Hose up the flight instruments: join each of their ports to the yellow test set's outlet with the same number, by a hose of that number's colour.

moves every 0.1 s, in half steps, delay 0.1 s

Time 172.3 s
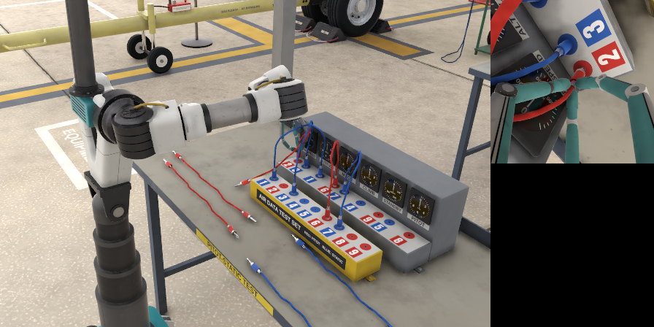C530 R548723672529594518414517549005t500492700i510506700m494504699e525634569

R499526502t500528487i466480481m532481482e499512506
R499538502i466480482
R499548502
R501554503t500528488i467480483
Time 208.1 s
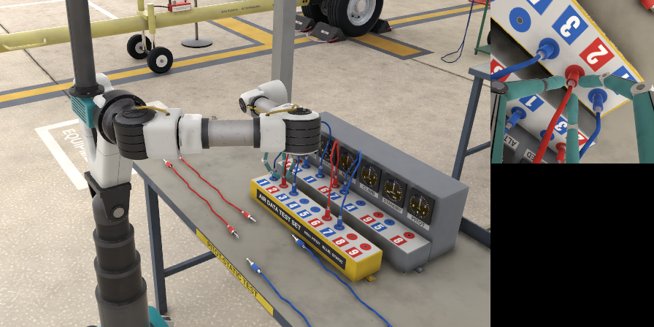C530 R532725629516598506425508566023t500481699i516509699m485509699e531640535

R420464458m494503500
R414468435499508506500t500501500i499500499m497501500
R436476408504540506500m501499500
R475482387510578507500m504498500e484500387
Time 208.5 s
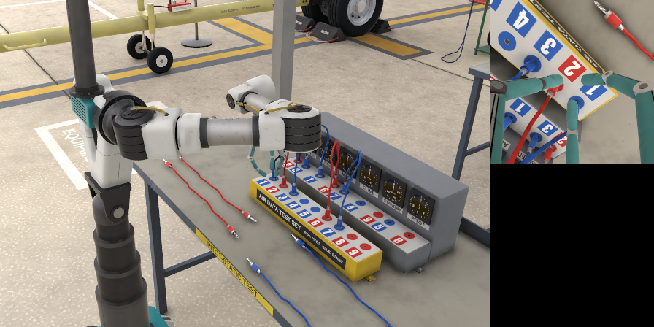C530 R520720622514599505427507568031t500480700i517510700m478513700e531636531

R524492376513608506500m504498500
R559500368514620507500
R575508363514624507500m501499500
R576510361518622509500
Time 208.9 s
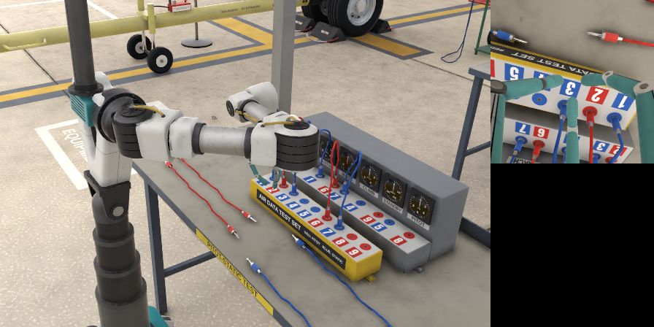C530 R523719602513599505477498597027t500480700i517510699m482510700e527637511

R567512359531614513500
R558514361549604518500
R551522367567594527500
R546534376579584535500e305522307
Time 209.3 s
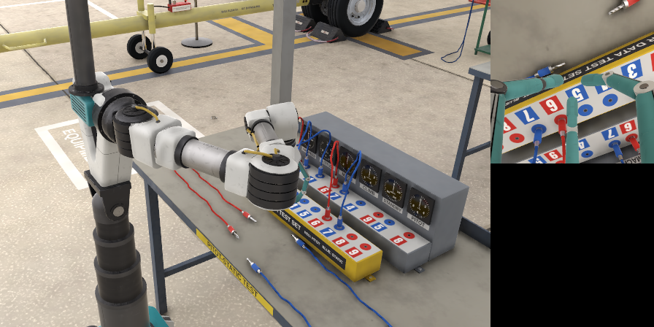C530 R534721580511598517541480589027t500480700i517510699m483510700e513642482

R547562392582574541500e324516355
R548586408579564544500e369514408
R545600431567552540500e428510456
R539598452553540533500
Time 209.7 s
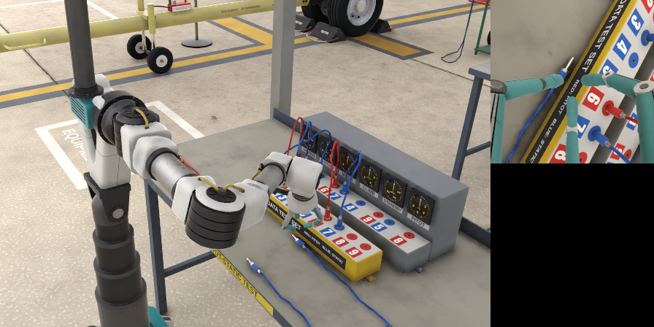C530 R542733563503580560581463546027t500480700i517510699m483510700e483646454

R527568473532526520500
R514536489
hold
hold
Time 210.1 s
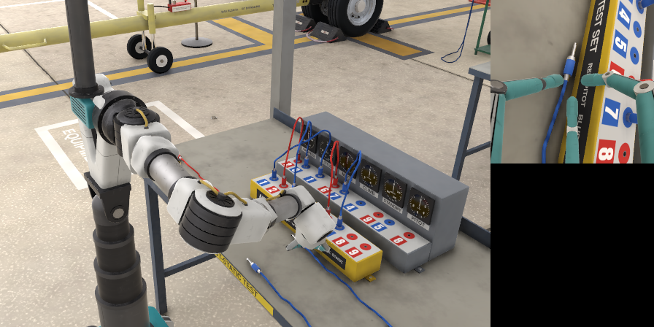C530 R546742560504571570588465531027t500480700i517510699m483510700e483646454

R495498502500500500500
hold
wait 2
R493510523504502500500
R488522543512504499500
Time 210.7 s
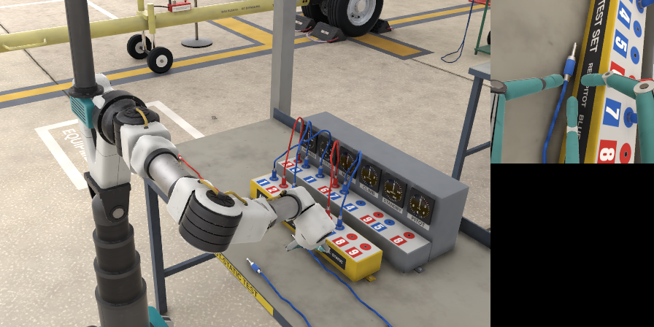C530 R546742561504571570588465531027t500480700i517510699m483510700e483646454

R486534556513506500500
R489536553512506499500
R491536540507504499500
R492532525
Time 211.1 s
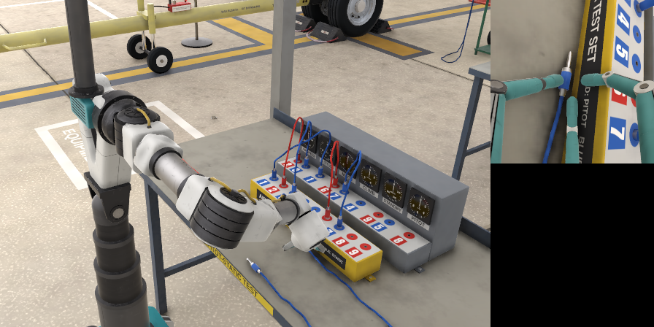C530 R545747569506566575589463526027t500480700i517510699m483510700e488647458

R481522506501490498500
R471508490496476498500
R462500481492460498500
R461498480491448500500t500496501
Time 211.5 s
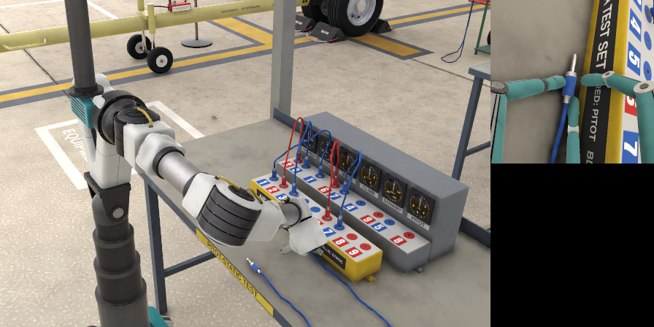C530 R541751569499566575586462534024t500484699i517510699m484511699e492647460

R462498481491438500500t500495501
R465498480495434502500t500494501m498498500
R469498482497432501500
R470498485501432503500t500493502e561500557
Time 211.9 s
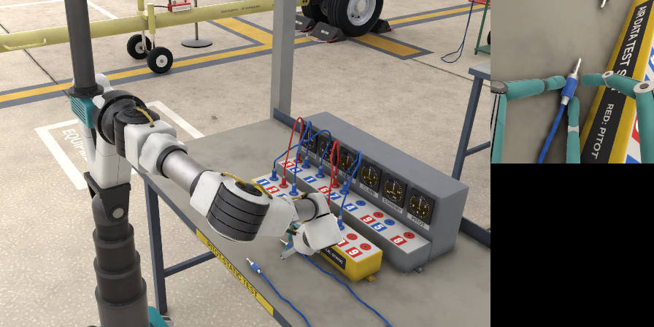C530 R535751566478569569571463560025t500483698i517510699m484511699e496647463

R473500487503432504500t500493502m497498500e568500570
R479502492504434504500t500493502
R488504496504442504500t500492502
R496506500504454504500m498498501
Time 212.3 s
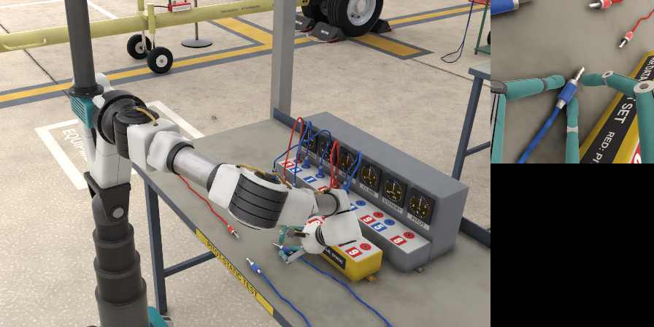C530 R530751564453567558546463581026t500482699i517510699m483510699e506647473

R497506501503470504500
Rt500491502
Rm497499501
hold
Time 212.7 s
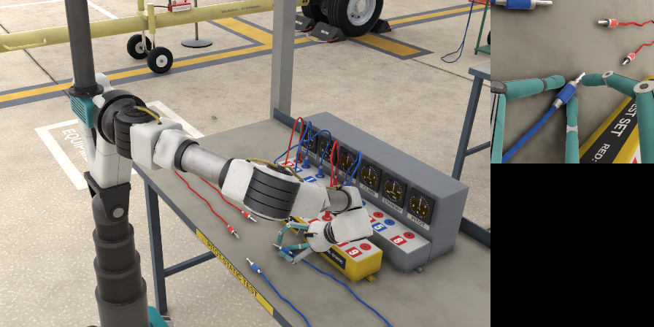C530 R530751564443565550533462586025t500482699i517510699m484509699e513648482

R496504496500498500500t500490502m496499501
Rt500490503
Rt500489503m496500501
hold
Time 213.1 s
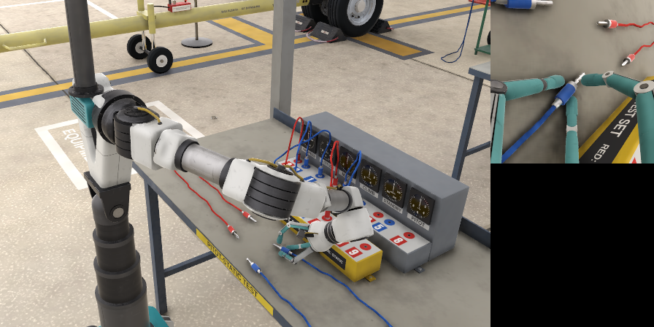C530 R530751564442564550532461586025t500482699i517510699m484509699e513648482

R500506496498498499500
R509506495498496499500t500489503m496501502
R513506495498494499500
hold
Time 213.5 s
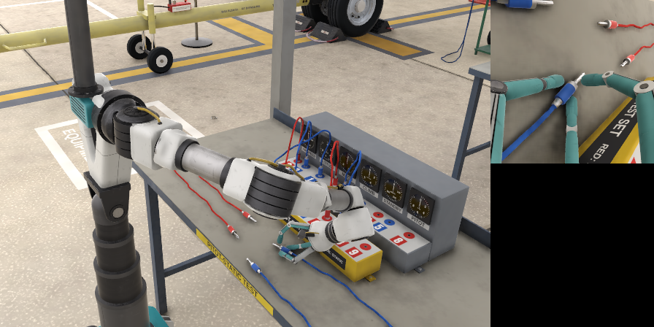C530 R530750564441564549531462587026t500481700i517510699m483509700e514649483

R507508495t500489502
hold
Rm496500500
hold
Rt500498501i498499500m502498499
R500506496t500504500i496498500m505497499
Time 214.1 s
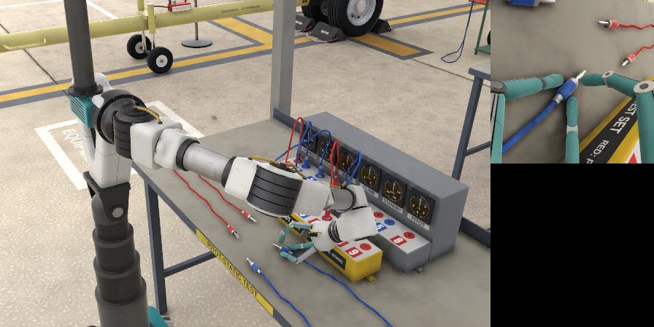C530 R531750564440564548530462587027t500480700i517510699m483510700e515649485

R500504496t500505500m505497500
Rt500504500i496498500m504498500
Rt500499500i496498500m499500500
hold
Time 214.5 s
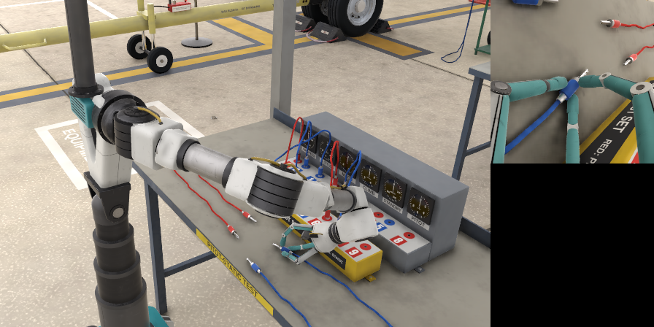C530 R532751563441565548530462588016t500486699i513508699m487509700e515649484

Ri496498501
R498498499i500499500m500499500
Rt500503499i496497498m505496498
Rt500507498i491494495m510493496
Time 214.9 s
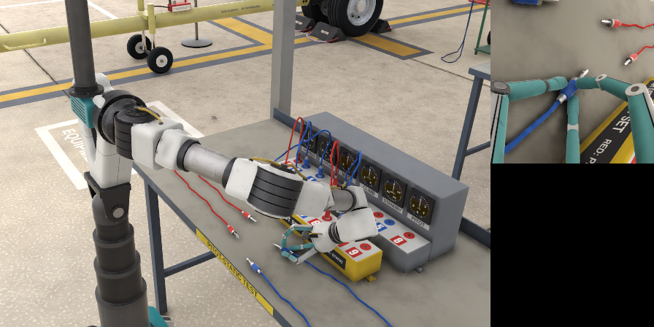C530 R532751563441565548530462588015t500486699i510506700m486509699e515649484

Ri491495496
Ri492496497
Rm508494497
hold
